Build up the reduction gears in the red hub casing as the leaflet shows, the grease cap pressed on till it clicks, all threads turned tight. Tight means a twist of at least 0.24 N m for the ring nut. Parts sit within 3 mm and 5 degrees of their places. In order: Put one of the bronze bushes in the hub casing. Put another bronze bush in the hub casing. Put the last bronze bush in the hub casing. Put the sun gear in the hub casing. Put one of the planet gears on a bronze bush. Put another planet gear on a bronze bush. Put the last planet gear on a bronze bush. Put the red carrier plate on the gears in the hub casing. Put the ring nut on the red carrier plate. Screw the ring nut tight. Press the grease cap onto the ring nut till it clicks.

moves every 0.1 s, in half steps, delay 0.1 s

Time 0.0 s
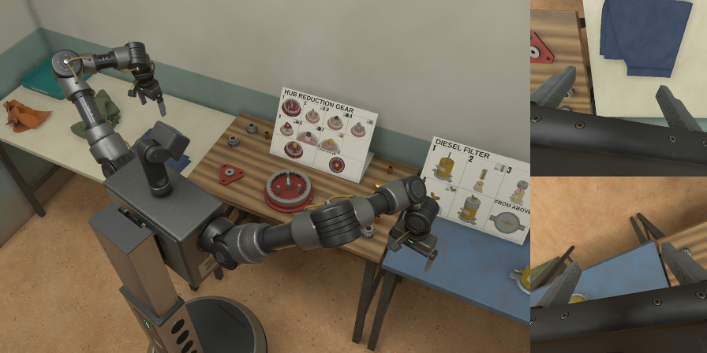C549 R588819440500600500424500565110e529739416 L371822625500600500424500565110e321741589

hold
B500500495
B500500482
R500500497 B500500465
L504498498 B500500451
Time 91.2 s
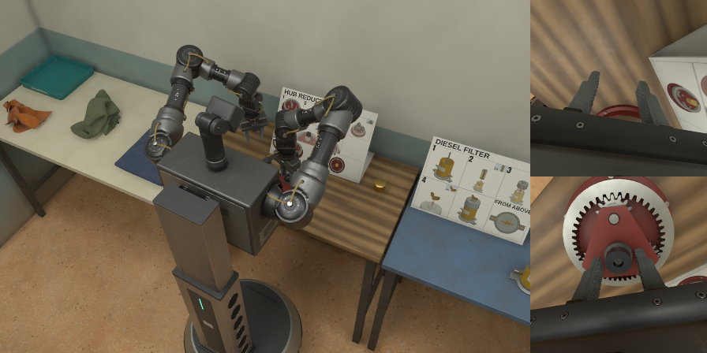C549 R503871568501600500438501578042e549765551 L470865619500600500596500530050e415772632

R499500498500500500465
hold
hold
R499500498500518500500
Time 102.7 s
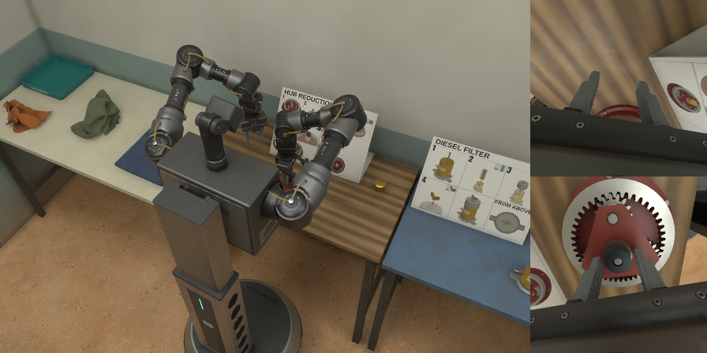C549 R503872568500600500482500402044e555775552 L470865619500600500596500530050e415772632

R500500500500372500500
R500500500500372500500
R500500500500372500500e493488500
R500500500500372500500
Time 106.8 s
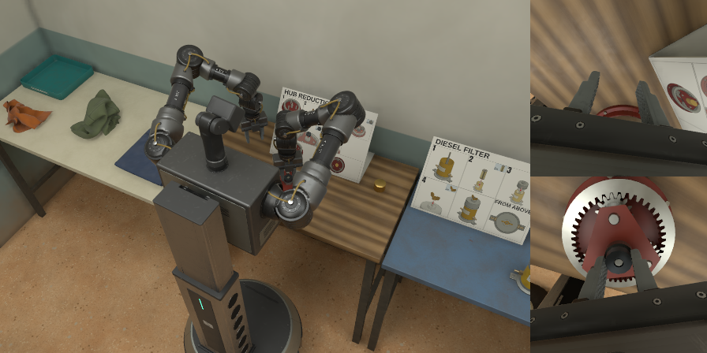C549 R503872568500600500600500492033e553771552 L470865619500600500596501530050e415772632

R499500498500628500500
R499500498500628500500e503508500
R499500498500628500500
R499500498500628500500
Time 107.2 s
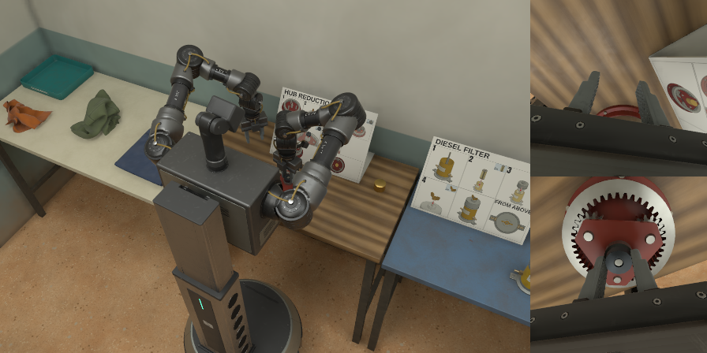C549 R503872568500600500558500418033e554773552 L470865619500600500596501530050e415772632

R499500498500628500500
R499500498503628500500e503508500
R497500500502628499500
R497500500502628499500
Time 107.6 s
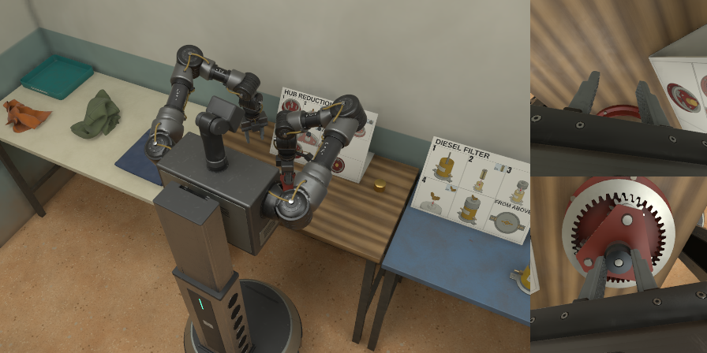C549 R503872568500600500474500403033e555775552 L470865619500600500596500530050e415772632

R497500500501628502500e504508499
R497500500503628500500
R497500500503624500500
R497500500503588500500
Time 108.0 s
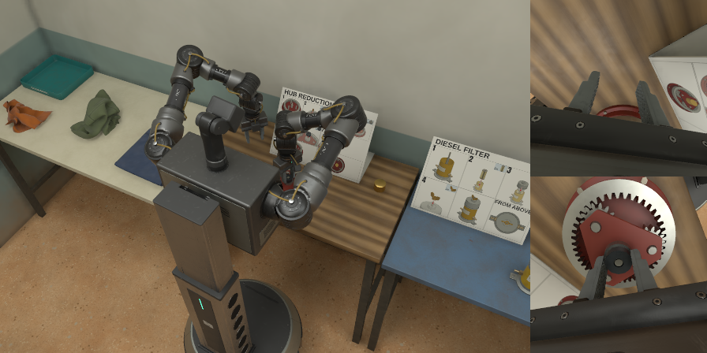C549 R503872568500600500409500458033e556777552 L470865619500600500596500530050e415772632

R497500500500542500500
hold
R499500498500500500500
hold
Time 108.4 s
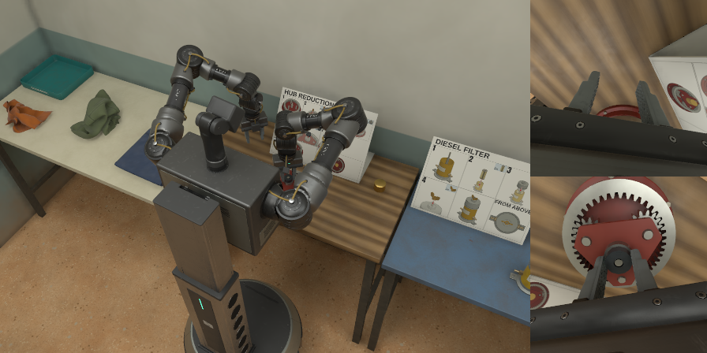C549 R503872568500600500401500486033e556778552 L470865619500600500596500530050e415772632

hold
R499500498500498500511
hold
hold
hold
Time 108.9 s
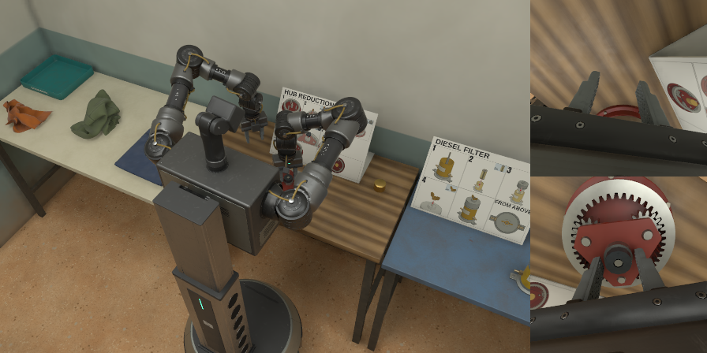C549 R503872568500600500401500485044e556778552 L470865619500600500596500530050e415772632

R501500502500482500500
R501500502500438500500
R500498500500396500500e497488500
R500498500500376500500
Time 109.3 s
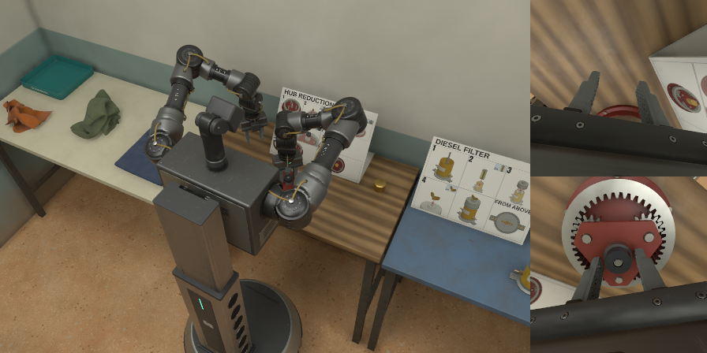C549 R503872568500600500408500460044e556777552 L470865619500600500596500530050e415772632

R500498500500372500500
R500500500500372500500e494488499
R500500500500370500500
R500500500500372500500
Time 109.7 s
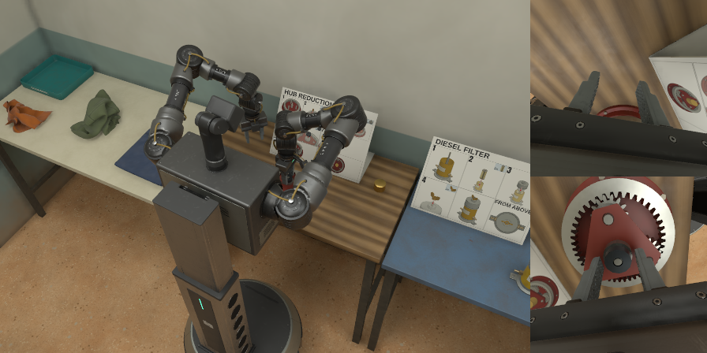C549 R503872568500600500471500404044e555775552 L470865619500600500596500530050e415772632

R499500498500372500500
R500500500500372500500e490486500
R500500500500372500500
R500498500500374500500
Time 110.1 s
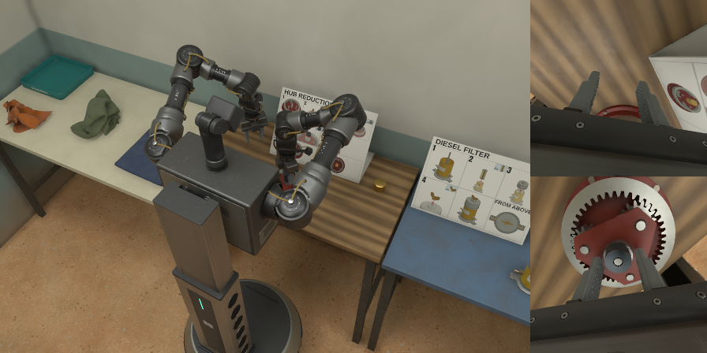C549 R503872568500600500556500417044e554773552 L470865619500600500596500530050e415772632

R499498498500374500500
R500500500500372500500e493488500
R500500500500372500500
R500500500500370500500
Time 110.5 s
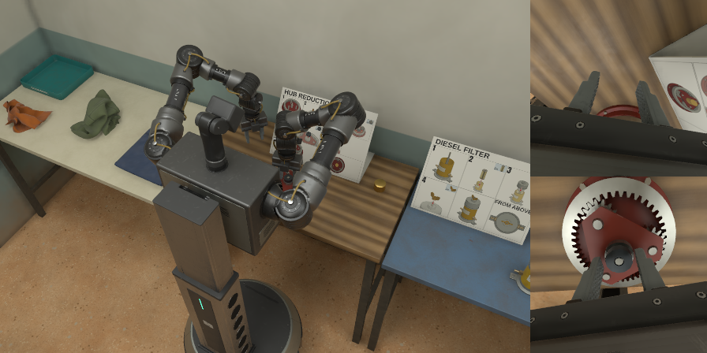C549 R503872568500600500599500488044e553771552 L470865619500600500596500530050e415772632

R499500498500372500500
R500500500500374500500e492488499
R502500499500372500500
R502500499500372500500
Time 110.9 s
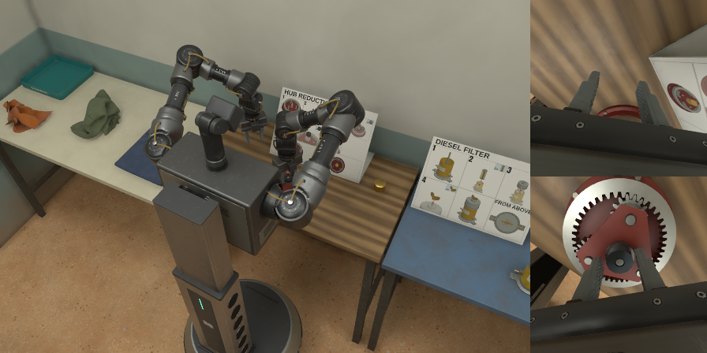C549 R503872568500600500580500560044e552770552 L470865619500600500596500530050e415772632

R500498500500372500500
R500498500500372500500e490486500
R500500500500372500500
R500500500500372500500
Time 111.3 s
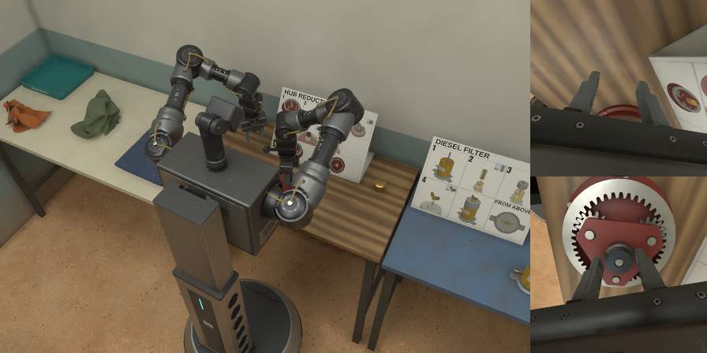C549 R503872568500600500494500600044e550767552 L470865619500600500596500530050e415772632

R500500500500390500500
R500500500499434498500
hold
hold
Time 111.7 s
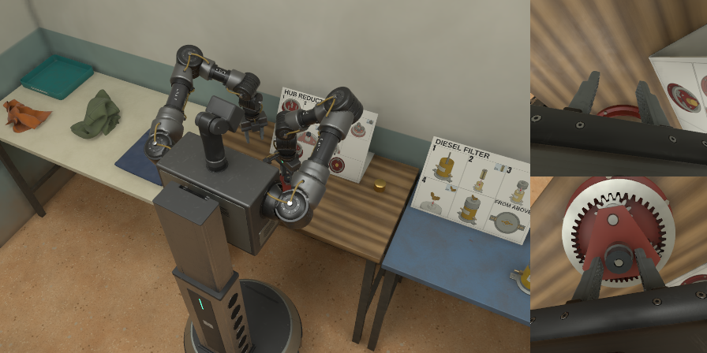C549 R503872568500600500439500579044e550766552 L470865619500600500596500530050e415772632

hold
R500500500500500500460
R502500499501500502460
R500500500500500500460
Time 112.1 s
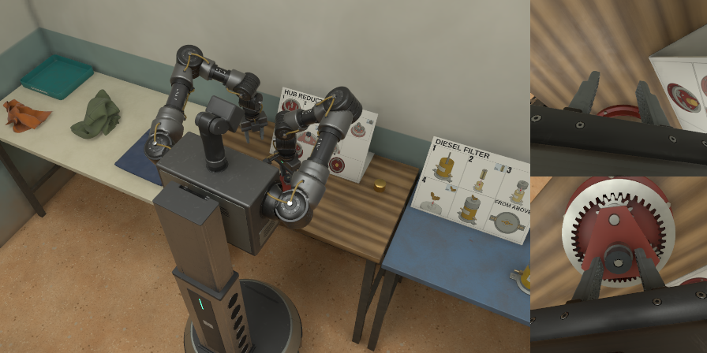C549 R503872568500600500437500578041e550766552 L470865619500600500596500530050e415772632

R500500500500500500460
hold
hold
R500498500500518500500
R500500500500560500500e500500500
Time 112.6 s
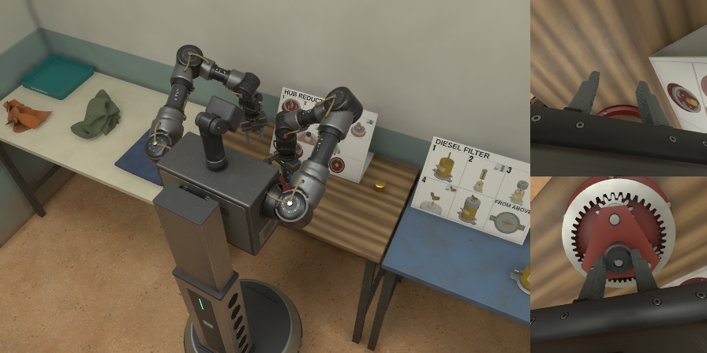C549 R503872568500600500438500578033e550766552 L470865619500600500596500530050e415772632

R500500500500598500500
R500500500500616500500
R500500500500620500500
R499500498500622500500e503504500
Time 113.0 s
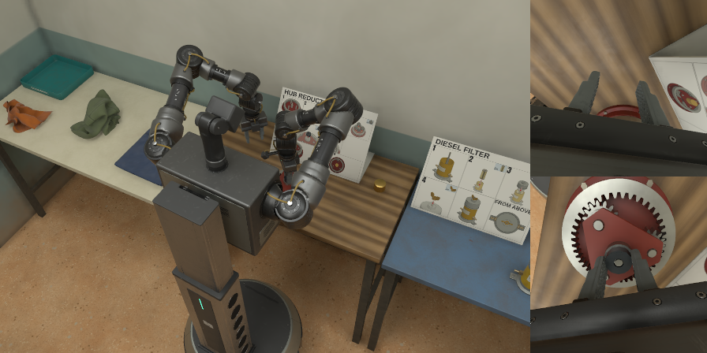C549 R503872568500600500498500600033e551768552 L470865619500600500596500530050e415772632

R499500498502622499500
R499500498502622499500
R499500498503622500500
R499500498503620500500
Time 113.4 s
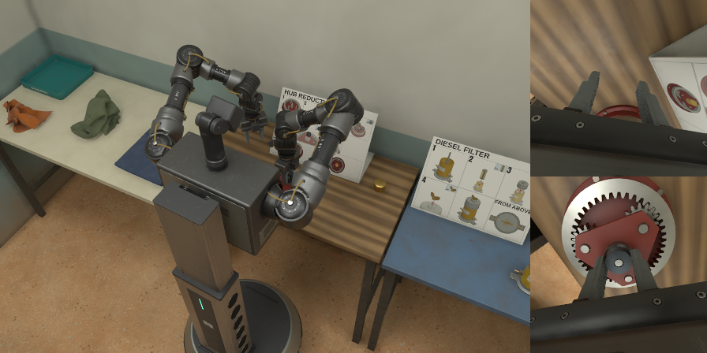C549 R503872568500600499573500568033e552770552 L470865619500600500596500530050e415772632

R499500498502620499500e506506501
R499500498500620500500
R499500498500620500500
R499500498500622500500e503508500
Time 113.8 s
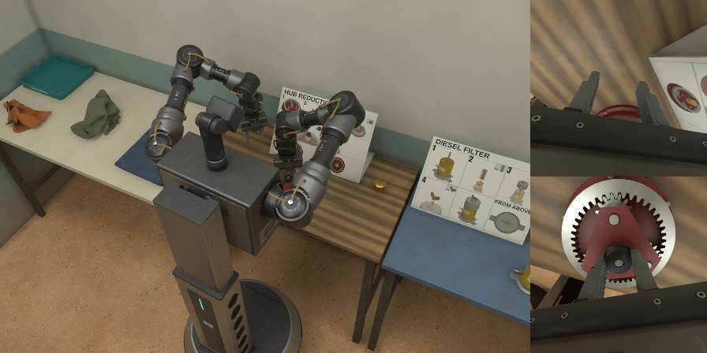C549 R503872568500600500600500493033e553772552 L470865619500600500596500530050e415772632

R499500498500622500500
R499500498500622500500
R498500497500622500500
R499500498500622500500e503506500
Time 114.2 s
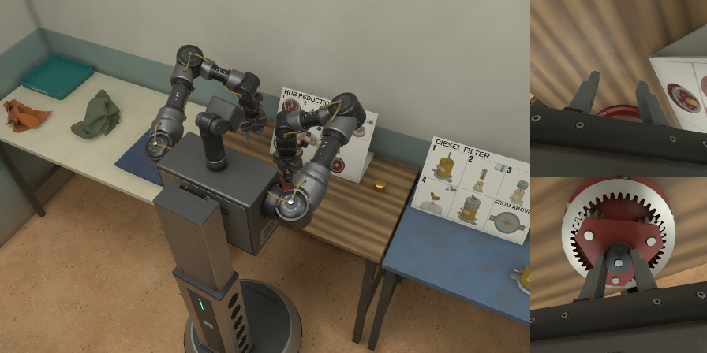C549 R503872568500600500563500422033e554774552 L470865619500600500596500530050e415772632

R499500498500622500500
R499500498502622499500
R497498500502622499500
R497498500501622502500e503508500
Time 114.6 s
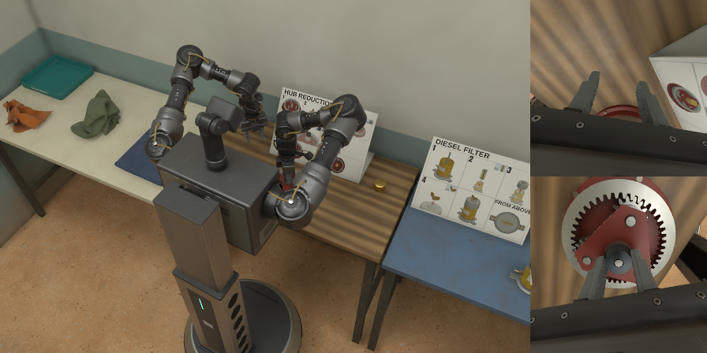C549 R503872568501600500484500401033e555775552 L470865619500600500596500530050e415772632

R497498500501614502500
R497498500503592500500
R497498500502568499500
R497498500502550499500
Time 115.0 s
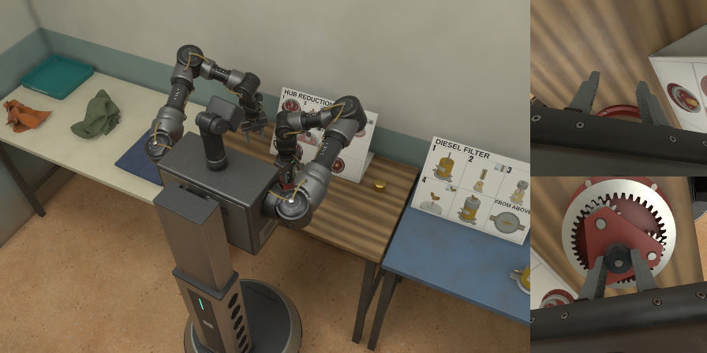C549 R503872568500600500424500435033e555777552 L470865619500600500596501530050e415772632

R497498500500538500500
R497498500501526502500
R497498500501518502500
hold
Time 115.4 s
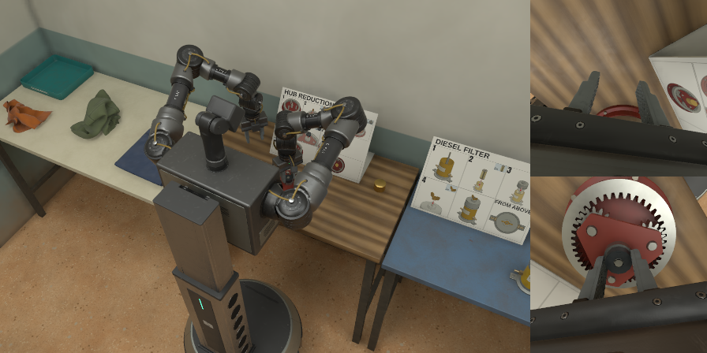C549 R503872568500600500412500453033e556778552 L470865619500600500596501530050e415772632

R499498498500506500500
hold
hold
R499498498500502500511
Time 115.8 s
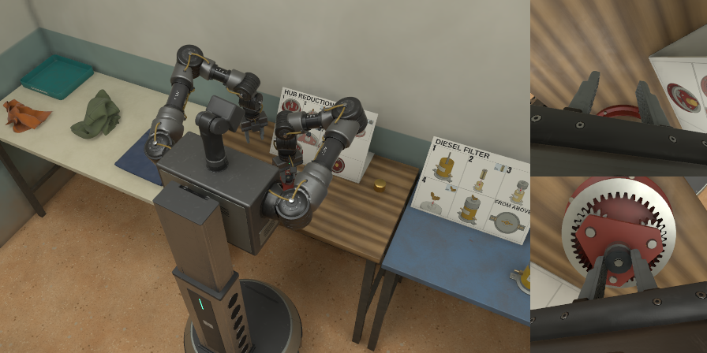C549 R503872568500600500410500456033e556778552 L470865619500600500596500530050e415772632

hold
hold
R500500500
hold
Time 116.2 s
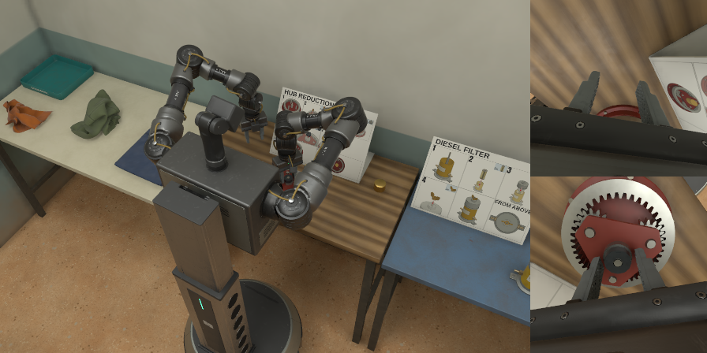C549 R503872568500600500410500457044e556778552 L470865619500600500596500530050e415772632

R506484501
R513464501
R542456499e531460465
R576462499500498500523e554464445
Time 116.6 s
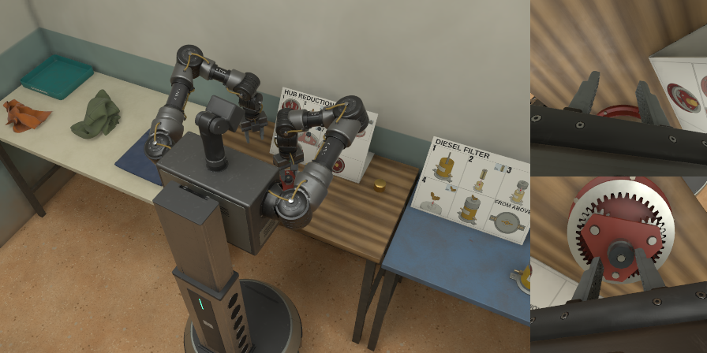C549 R506867568500600500410500457044e559773549 L470865619500600500596500530050e415772632

R604476500
R620490501
R623502501
R623508501500498500500
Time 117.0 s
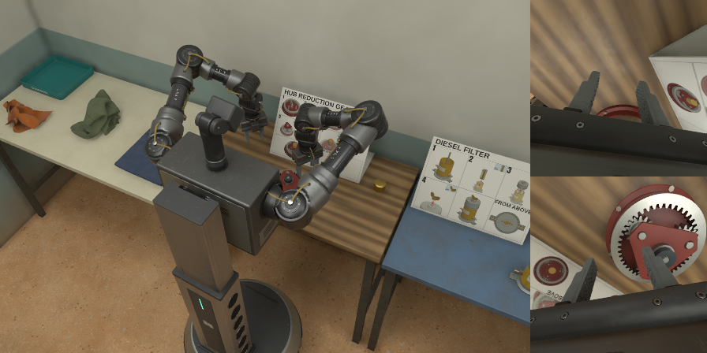C549 R529864569500600500410500456067e574771535 L470865619500600500596500530050e415772632

R620512501
R620514501500498497500e548508437
R620516501e540508443
R621518503e533512451
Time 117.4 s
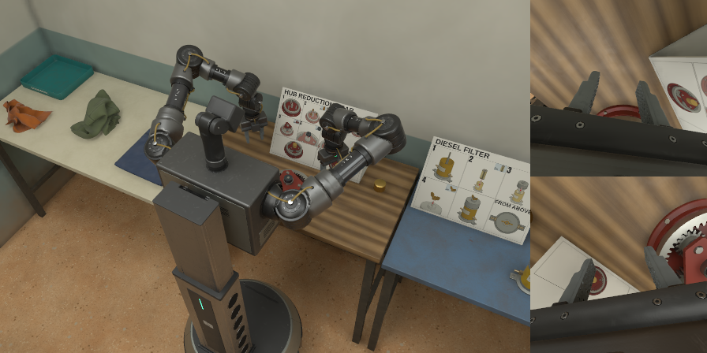C549 R552867569500600500411500455067e584774522 L470865619500600500596500530050e415772632

R620520501500498500500e531518455
R620522501e524518465
R620526501
R618528502500498497500
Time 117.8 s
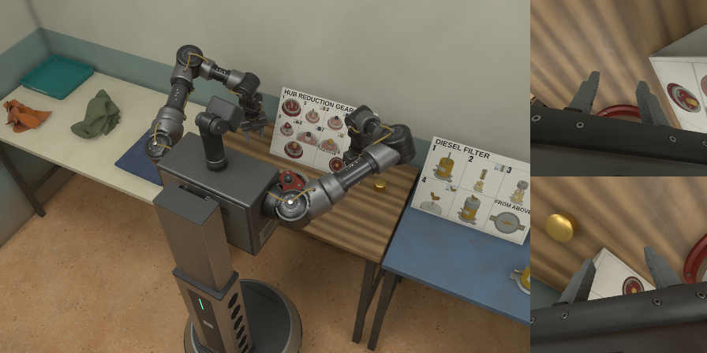C549 R576871570499600500411499454067e589778515 L470865619500600500596500530050e415772632

R608532502
R594536503
R563538501
R533536501
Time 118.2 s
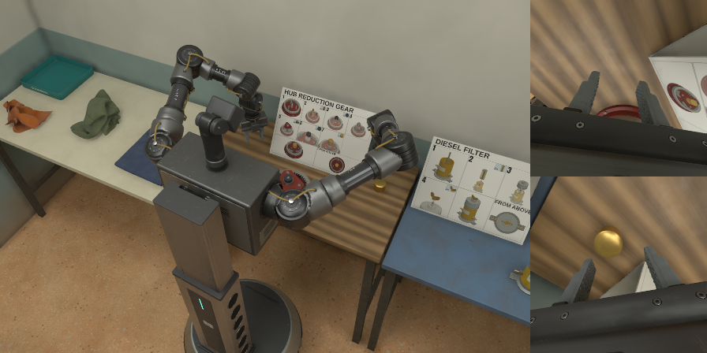C549 R594877570500600499411500454067e591782514 L470865619500600500596500530050e415772632

R510524503
hold
hold
hold
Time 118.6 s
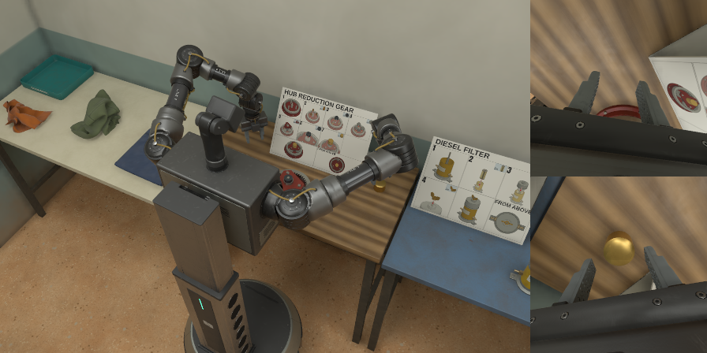C549 R596881570500600500411500454067e591785515 L470865619500600500596500530050e415772632

hold
R500512500
R500528500
R500540500
R500544500500500500490e499522508
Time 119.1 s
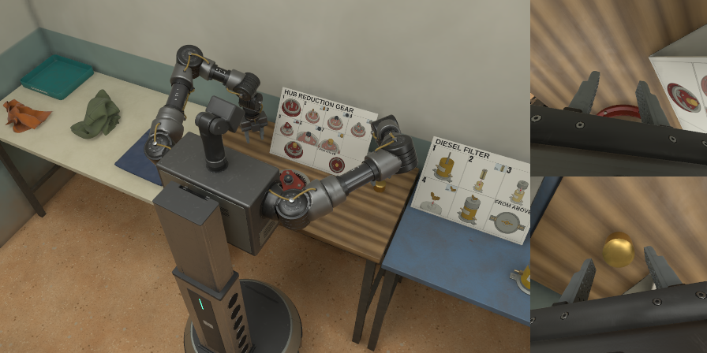C549 R596884570501600500411500454067e591787515 L470865619500600500596500530050e415772632

R500538500
R500526500
R500512500
hold
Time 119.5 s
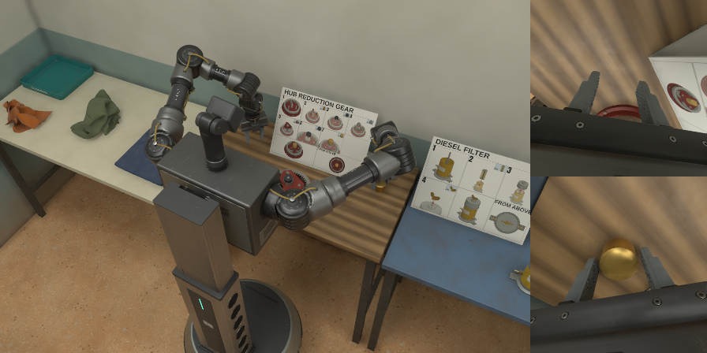C549 R596891570500600500411500454057e591791517 L470865619500600500596500530050e415772632

hold
R500500500500500500460
R500500500500500500460
R500500500500500500460
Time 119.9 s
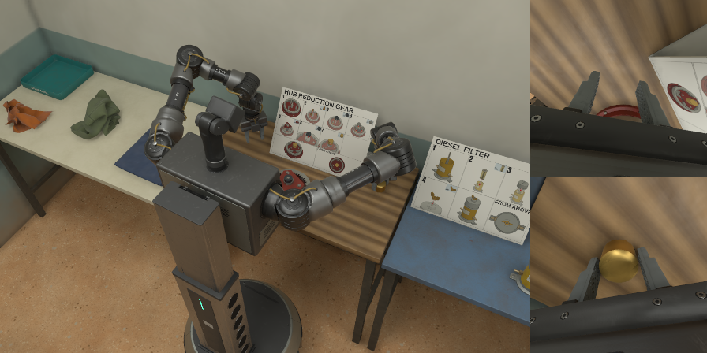C549 R596892570501600500411500454047e591792517 L470865619500600500596500530050e415772632

R500500500500500500490
R500500500500500500490
R499500498500500500490
hold
hold
R500500500
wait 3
R497480500
R490462500
R466448500500496500500
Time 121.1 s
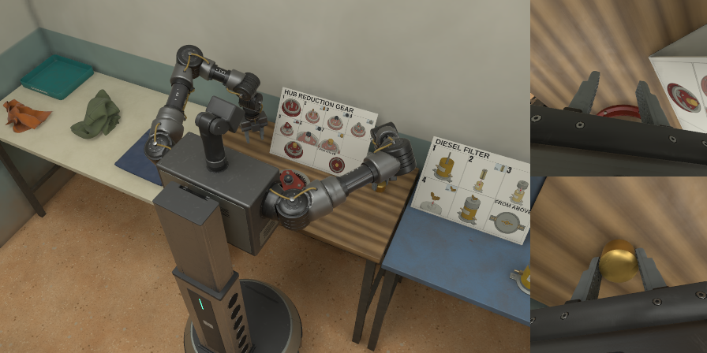C549 R596890570501600500411500454046e591789516 L470865619500600500596501530050e415772632

R437446499500490500500
R412448498500480500500
R400450499500470500500e487456509
R394454498498464501500
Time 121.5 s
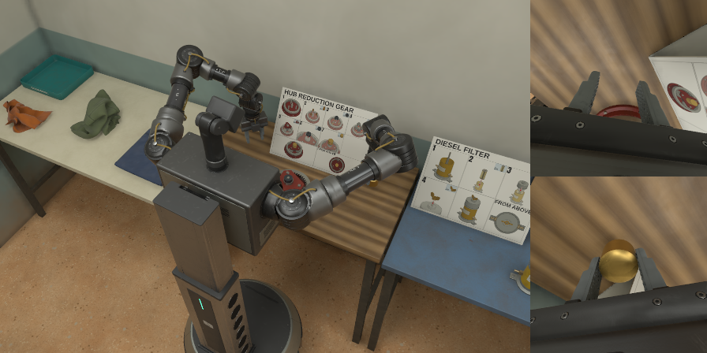C549 R583880570501600500416501446046e590782515 L470865619500600500596500530050e415772632

R393456499498464501500
R392460498498462501500
R392460498498462501500
R392462498498462501500e467462537
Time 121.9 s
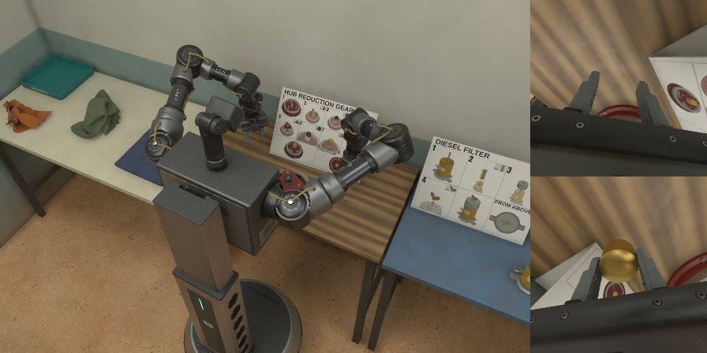C549 R562871569501600500432501426046e586775521 L470865619500600500596501530050e415772632

R390462499498464501500
R390462499500464500500
R390464499500462500500
R392468498500462503500
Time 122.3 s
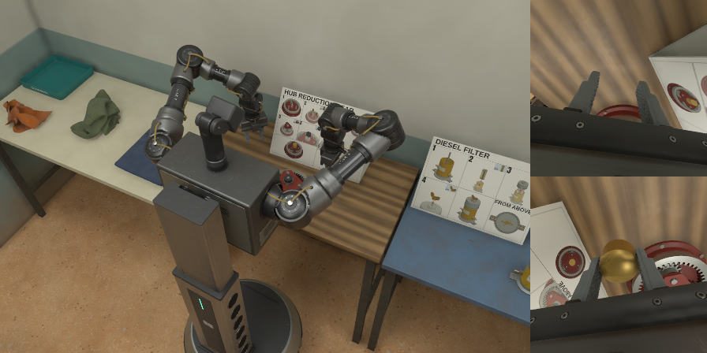C549 R541863569501600500453501412046e577768529 L470865619500600500596501530050e415772632

R390472499500464503500e439468552
R387476499498464501500
R387482499500464500500
R394498498500470500500
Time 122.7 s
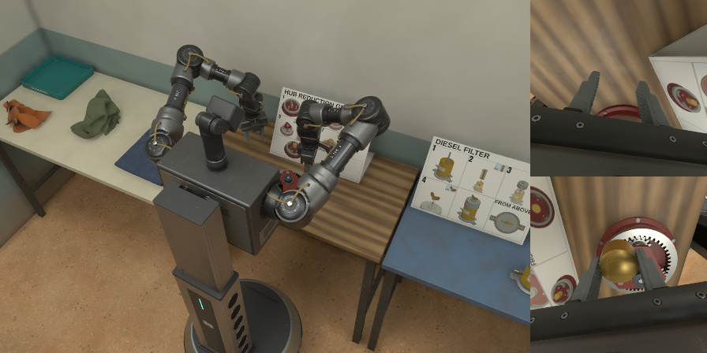C549 R519858568501600500477500403046e564763540 L470865619500600500596501530050e415772632

R413514500500480500500
R444536499498490501500
R473546500
R492546499
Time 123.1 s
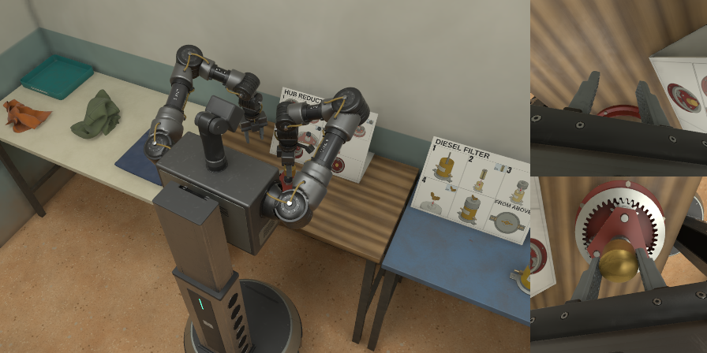C549 R504862568501600500489500401046e554767549 L470865619500600500596500530050e415772632

R499534498
R502518499
R500506500
hold
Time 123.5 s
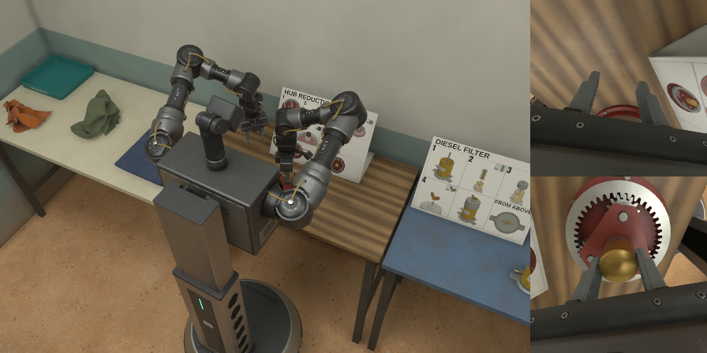C549 R503868568500600500489500401046e554771551 L470865619500600500596500530050e415772632

hold
hold
R503504498509500498500
R502508496514500499500
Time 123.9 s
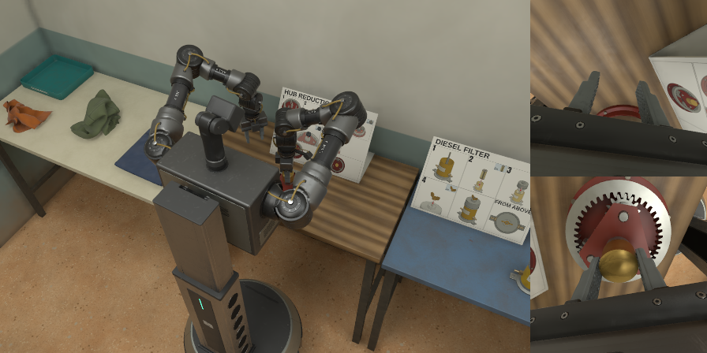C549 R503868568500600500489500401046e554771551 L470865619500600500596500530050e415772632

R502510496512500499500
R500510500
R501508504
R500504507
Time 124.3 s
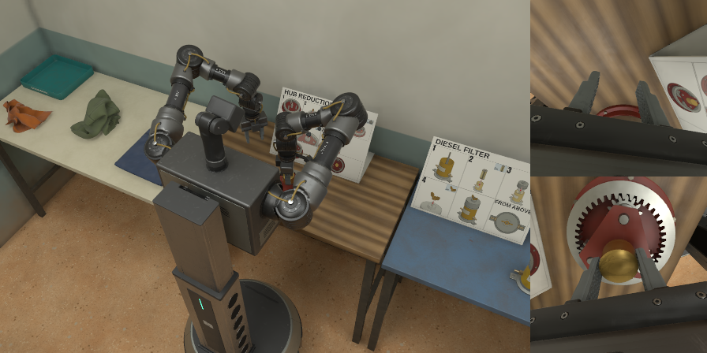C549 R504870568501600506489506401046e555772551 L470865619500600500596500530050e415772632

R501504504496500501500
R500504503493500500500
R500504500491500502500e496498501
R500502500493500500500
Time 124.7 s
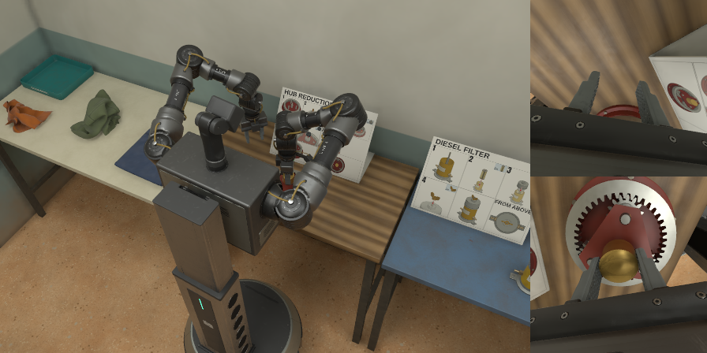C549 R504871568501600502489502401046e554773552 L470865619500600500596500530050e415772632

R499500498496500501500
hold
hold
hold
R500506500
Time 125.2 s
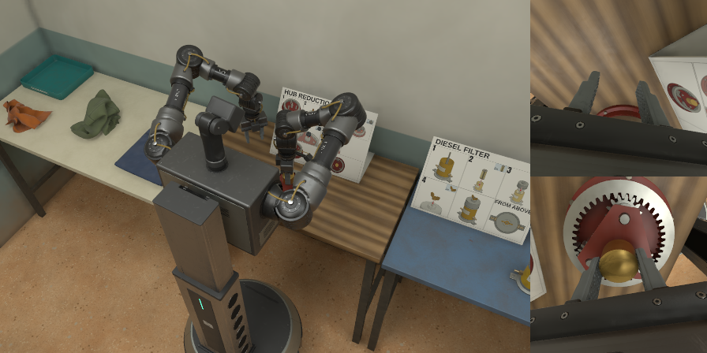C549 R503871568500600500489500401046e554772552 L470865619500600500596500530050e415772632

R500514500
R500518500
R500518500
hold
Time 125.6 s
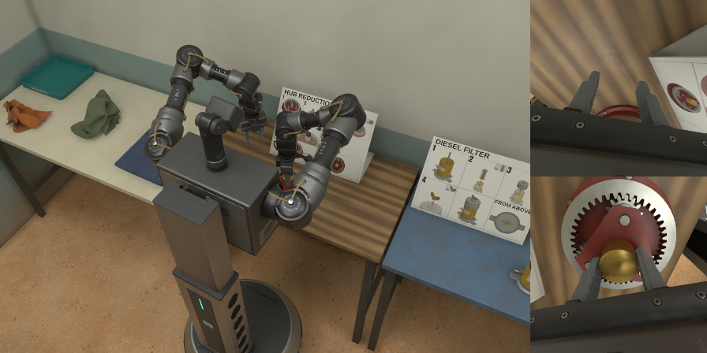C549 R503873568500600500489500401046e554774552 L470865619500600500596500530050e415772632

hold
R502506499
R502500499
R502496499
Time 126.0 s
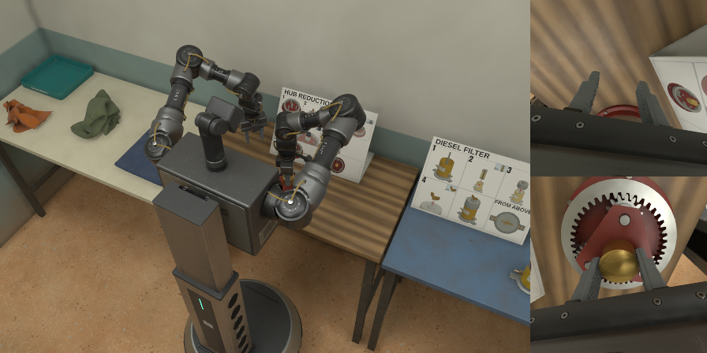C549 R503873568500600500489500401046e554774552 L470865619500600500596500530050e415772632

hold
R502494499
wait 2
R500500500
hold
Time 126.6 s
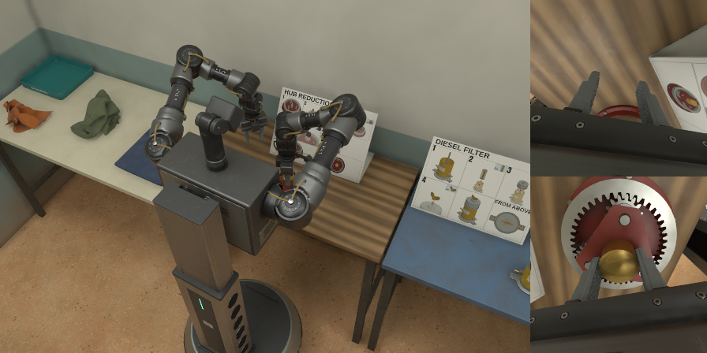C549 R503873568500600500489500401046e554774552 L470865619500600500596500530050e415772632

hold
hold
R500500500500500500521
hold
hold
